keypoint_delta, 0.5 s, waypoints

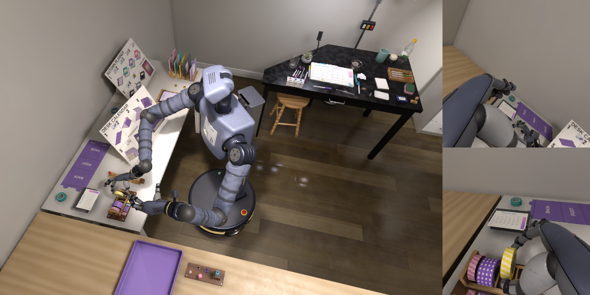R -493 1396 673, -25 78 -57, -95 -7 31, 77, tips 15 14 125, 21 76 126, 5 137 114, -16 131 108, -35 115 95. L -276 1080 530, -48 31 82, 87 4 50, 96, tips 15 12 123, 21 -106 124, 4 -106 125, -13 -107 122, -28 -104 102. Base. Camera 2264, 4 81 58, 100 -4 0

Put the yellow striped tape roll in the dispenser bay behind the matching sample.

R501528499483499505512499497t500503500i500496499m500500500r500500500l499502498 L500500500 B500500500
